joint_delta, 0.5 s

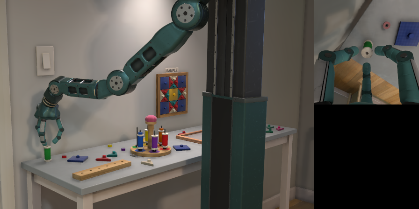R joints 53 41 51 -15 -50 -159, 421 -489 86, 2 -7 -100, -37 93 -7, 38, tips 0 -27 153, 24 14 152, -23 14 153. Torso joints 696. Base. Camera 916 1154 481, -52 -84 -15, -85 52 1

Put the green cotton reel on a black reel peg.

R499515410480572530496t500503500i498499500m503498500 B500500500
